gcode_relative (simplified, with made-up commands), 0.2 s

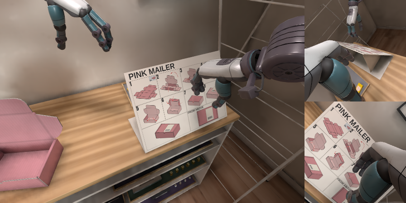R 608 -181 205, 22 -9 -97, 81 57 13, 51, tips 21 22 153, 30 94 154, 6 94 155. L 699 216 340, 8 -1 -100, 5 100 0, 119, tips 21 15 151, 30 -131 153, 5 -132 154. Base. Head 0 41. Camera 230 -1 511, 75 0 -66, 0 -100 0

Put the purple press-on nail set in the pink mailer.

T1 G91 G1 X0.0 Y0.0 Z0.0 A0.0 B0.0 C0.0 S51.8
M100 (base) 15.6 -19.6 -0.7
